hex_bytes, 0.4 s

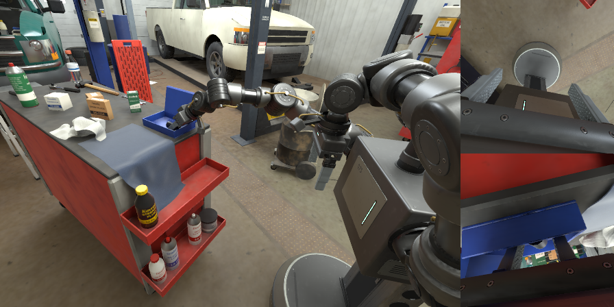R -218 411 823, -66 68 34, -49 -5 -87, 44. L 248 329 437, 0 100 0, 18 0 98, 110. Camera 1368, 3 55 84, 100 -5 0

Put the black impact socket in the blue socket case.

7248144987FC80D808624800800800800800800000
